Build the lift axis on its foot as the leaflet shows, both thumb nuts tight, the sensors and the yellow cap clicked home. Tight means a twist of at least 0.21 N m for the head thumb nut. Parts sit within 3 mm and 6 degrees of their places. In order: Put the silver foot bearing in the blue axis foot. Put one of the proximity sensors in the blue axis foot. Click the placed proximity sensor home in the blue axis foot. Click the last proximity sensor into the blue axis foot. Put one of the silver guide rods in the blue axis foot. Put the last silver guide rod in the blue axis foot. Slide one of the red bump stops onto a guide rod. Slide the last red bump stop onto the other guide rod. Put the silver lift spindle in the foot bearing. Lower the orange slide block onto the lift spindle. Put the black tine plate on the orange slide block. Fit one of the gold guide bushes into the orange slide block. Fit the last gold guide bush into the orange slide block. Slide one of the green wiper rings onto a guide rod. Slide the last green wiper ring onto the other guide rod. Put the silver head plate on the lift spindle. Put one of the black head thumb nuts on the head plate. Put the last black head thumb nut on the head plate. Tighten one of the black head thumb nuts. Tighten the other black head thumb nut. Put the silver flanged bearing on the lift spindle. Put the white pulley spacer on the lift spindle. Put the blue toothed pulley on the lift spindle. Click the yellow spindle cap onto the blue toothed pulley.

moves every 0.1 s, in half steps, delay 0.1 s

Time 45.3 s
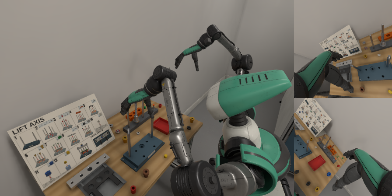C530 R558581474500600499406500534096t515488623i521606624m504606625r487607622l472604602e646580494 L492603393500600499594499466096t515512623i521394624m504394625r487393622l472396602e531597312

hold
R502494499 L502492499
R505480498501500502500e508480494 L504478498e491502509
R507464497e518460492 L505464498501500502500e486496513
R509452496e519442489 L507452497e490482513
R507446497e517438488 L507446497e497474517
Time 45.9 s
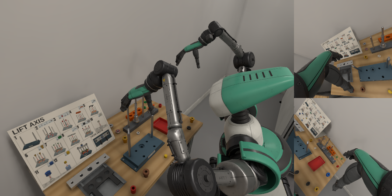C530 R559575473499600500406499534096t515488623i521606624m504606625r487607622l472604602e648576493 L493596393499600500594500466096t515512623i521394624m504394625r487393622l472396602e529596314

R503446501e514438487 L502446499e498470516
R498454501e513444490 L498456501500500500500e503468512
R498460501e512448492 L498462501e505470507
R498462501501500502500e513450494 L498462501e506470508
R500460500e511448495 L500460500e506468508
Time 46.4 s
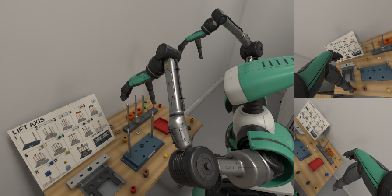C530 R560562473499600499406499534096t515488623i521606624m504606625r487607622l472604602e651560489 L494583392499600500594501466096t515512623i521394624m504394625r487393622l472396602e530588318

R500458500500500500500e508446494 L500460500e506468508
R498458501e508446492 L498460501e507468510
R496462502e508450494 L498464501e507470510
R496466502e507452495 L496466500499500498500e505474511
R496466502e505452496 L496468502e504476514
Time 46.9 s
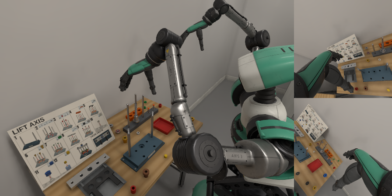C530 R559551473499600499406499534096t515488623i521606624m504606625r487607622l472604602e654545488 L493572392499600500594501465096t515512623i521394624m504394625r487393622l472396602e531579320

R496472502500500500500e505454498 L496474502e503482512
R496484502499500498500e504466500 L496486502499500498500e501494513
R496496502e501486502 L498500501e497508512
R496502502
hold
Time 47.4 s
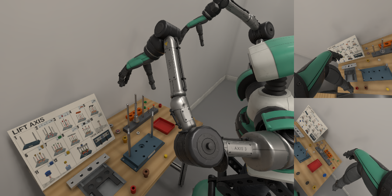C530 R558547474500600499406500534096t515488623i521606624m504606625r487607622l472604602e655536487 L493569393501600500594499465096t515512623i521394624m504394625r487393622l472396602e532576324

L500494500
hold
E502505
E511525
E523550
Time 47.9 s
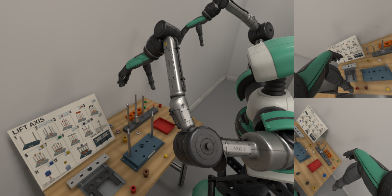C530 R558547474500600499406500534096t515488623i521606624m504606625r487607622l472604602e655536487 L493568393501600499594499465096t515512623i521394624m504394625r487393622l472396602e531577324

E531568
E530564
hold
hold
hold
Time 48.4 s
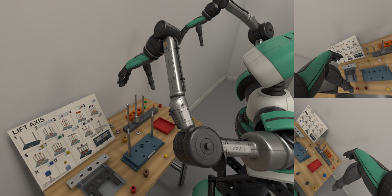C530 R558547474500600499406500534096t515488623i521606624m504606625r487607622l472604602e655536487 L492568393501600499594499465096t515512623i521394624m504394625r487393622l472396602e531577324

hold
hold
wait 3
R504498507
R510496522499504502500
R520496542497506505500e524516512
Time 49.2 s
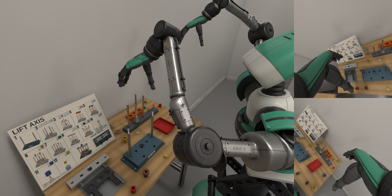C530 R558547475500600499406500535096t515488623i521606624m504606625r487607622l472604602e655536487 L492568393501600500594499465096t515512623i521394624m504394625r487393622l472396602e532577324

R530498560496508507500e534526517
R538502576494510508500e540536522
R545510587492510508500e541546528
R548518595491508507500e542558532
R548532597490506507500e538568533
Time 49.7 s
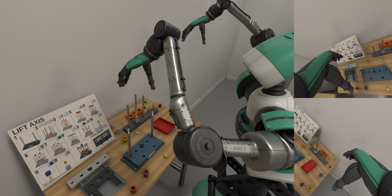C530 R568548493492599493409496542096t515488623i521606624m504606625r487607622l472604602e664545493 L492568393501600500594499465096t515512623i521394624m504394625r487393622l472396602e532576324

R543548592488504508500e533578536
R533562580485498506500e523586537
R519574565487492504500e507590538
R499584546488486501500e488594539
R475586524490480501500
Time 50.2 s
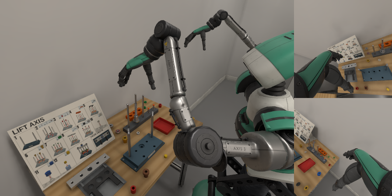C530 R576563514486597480409495541096t515488623i521606624m504606625r487607622l472604602e671567503 L493568393501600500594499465096t515512623i521394624m504394625r487393622l472396602e531577324

R454584500492474500500e456584535
R439576476498468501500e440574530
R429564454504464499500e426560525 Le498500501
R422554439508462498500e421548520
R421534425513462501500e410530513
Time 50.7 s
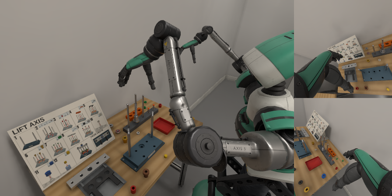C530 R561583509492596474401496514096t515488623i521606624m504606625r487607622l472604602e658588512 L493568393500600499594499465096t515512623i521394624m504394625r487393622l472396602e532577324

R427528417515462500500e417520507
R434518415516464499500e421504501
R444510418519466501500e427494498
R454504426521470500500e438488495
R463502436519476501500e446484492
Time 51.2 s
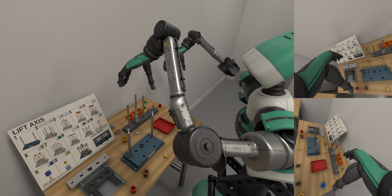C530 R543589488500599488402497480096t515488623i521606624m504606625r487607622l472604602e635592513 L492568393501600499594499465096t515512623i521394624m504394625r487393622l472396602e531577324

R473498447515480502500e463486494
R481500464511486501500e474490495
R490498478507492502500
hold
hold
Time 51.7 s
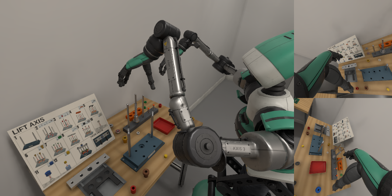C530 R538589478500600500406500466096t515488623i521606624m504606625r487607622l472604602e625588512 L492568393501600499594499465096t515512623i521394624m504394625r487393622l472396602e531577324

R500500500500500500500
L500500500
hold
B503502497
B510505491
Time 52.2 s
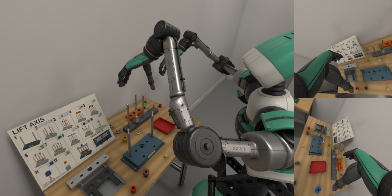C530 R537589478500600500406500466096t515488623i521606624m504606625r487607622l472604602e625589512 L492568393501600499594499465096t515512623i521394624m504394625r487393622l472396602e531577324

B519509484
B526512478
B529514474
B530514474
B527513476
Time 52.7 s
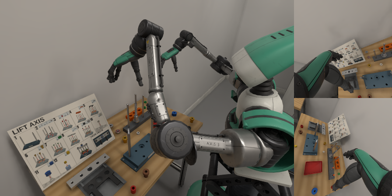C530 R531590484500600500404500473096t515488623i521606624m504606625r487607622l472604602e621589511 L479569402501600499591499459096t515512623i521394624m504394625r487393622l472396602e516577330

R506496500 B522510480
B514507487
hold
hold
hold
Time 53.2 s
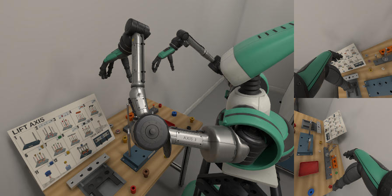C530 R527590488500600500402500478096t515488623i521606624m504606625r487607622l472604602e618589511 L472569409501600499589499454096t515512623i521394624m504394625r487393622l472396602e503577336

hold
hold
hold
Lm500503500
Li498500500m500520498r500513502l500503502
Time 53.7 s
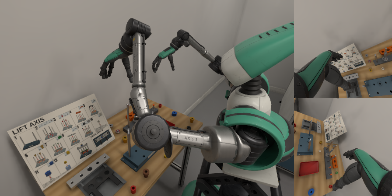C530 R527589488500600500402500478096t515488623i521606624m504606625r487607622l472604602e618589511 L472569409501600499589499454096t515512623i521394624m504394625r487393622l472396602e503577336

Li496500500m500547483r500546492l502524507
Li495500500m502555459r502561468l506556494
Lm502538455r503548450l507560465
Li498500500m502514468r502520455l504537454
Ll501508468
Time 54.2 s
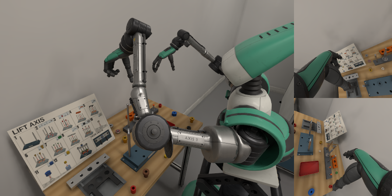C530 R528589488500600500402500478096t515488623i521606624m504606625r487607622l472604602e618589511 L472568409500600499589499454072t515512623i516396624m506455582r490459582l478460584e503577336

Lr500500492l500499486
Lr500500498
Ll501500498e499504507
Ll501500499e496516517
Le496522521
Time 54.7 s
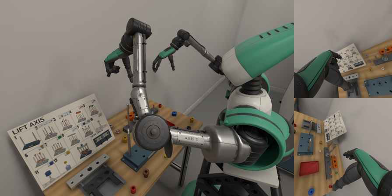C530 R528589488500600500402500478096t515488623i521606624m504606625r487607622l472604602e618588511 L473568409500600499589499454072t515512623i515394624m506456575r490460567l479461561e503577337

Ll500500499
hold
hold
hold
hold
L497518508498504501500t500497501i500503501
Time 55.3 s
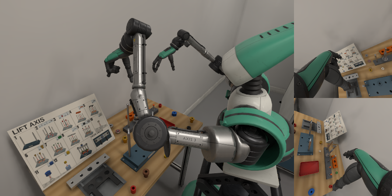C530 R528589488500600500402500478096t515488623i521606624m504606625r487607622l472604602e618588511 L473568409500600499589499454072t515512623i515394624m506456575r490460567l478461560e502580339

L494542516499508503500t500491502i500508502e499510481
L487574527497512503500t500489501i500511501e499516468
L483600537495516504500t500488500i500513499e498532475
L480618545495518504500t500491497i500511493e497550488
L479628548495520504500t500491492i500512486
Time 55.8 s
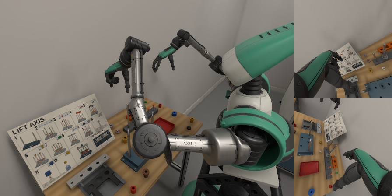C530 R528589488500600500402500478096t515488623i521606624m504606625r487607622l472604602e618588511 L470586416497600496583500445051t515499624i515410625m506456575r490460567l478461560e502584335

L479628548496522506500t500488484i500511484
L481628547496522506500t501490485i500503492
L481626547496520506500t500496492i501502496
L480628550494520507500t499499499i500501499r500500499
L480630550494520507500t500494500i501507497m500500498r500499498l501499498
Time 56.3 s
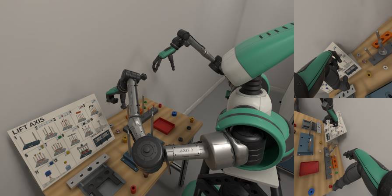C530 R528589488500600500402500478096t515488623i521606624m504606625r487607622l472604602e618589511 L464621429492599492571500430032t516485608i516422609m506456575r490460567l478461560e502600336

L479630548496520506500t500498499i500501500m500500499r500499500l501500500
L481628547498518505500i500499500m500501500
L481626547498514505500r500500501l500500501
L480622545500508504500t500501499m500500501
L480612541
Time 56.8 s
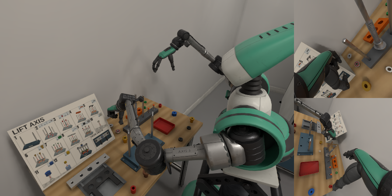C530 R528589488500600500402500478096t515488623i521606624m504606625r487607622l472604602e618589511 L459655441487599489559499419028t516483608i516423608m506457574r490460566l479461560e505613345

L485592532501500502500
L490568524e512514534
L495548513
L496532506
L500520500
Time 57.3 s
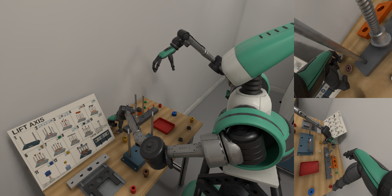C530 R528589488500600500402500478096t515488623i521606624m504606625r487607622l472604602e618588511 L456675448486598490559500419029t516483607i516423608m506456575r490460566l479461560e509619355

hold
L500498500
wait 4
L502508504
L505518507
L504524505
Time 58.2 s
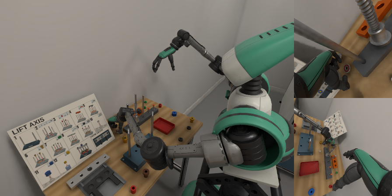C530 R528589488500600500402500478096t515488623i521606624m504606625r487607622l472604602e618589511 L456677448486598490559500419029t516483607i516423608m506456575r490460566l479461560e510620356

L503524501
L502514499500502500500
L500504500
L500498500500500500500
hold
